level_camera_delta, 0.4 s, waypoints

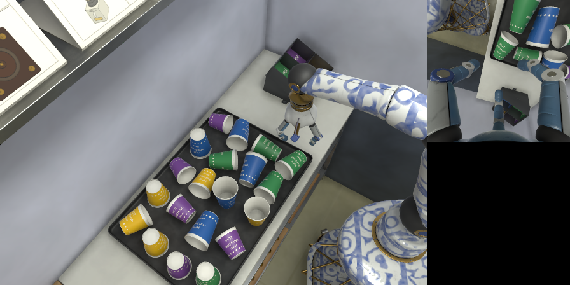R 201 865 604, 11 99 5, -67 4 75, 76, tips 0 -47 147, 40 23 146, -40 23 146. Base. Camera 1111, -6 83 56, 100 7 0

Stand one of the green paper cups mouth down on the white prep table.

R504543523508593500501t500500500i500500500m500500500
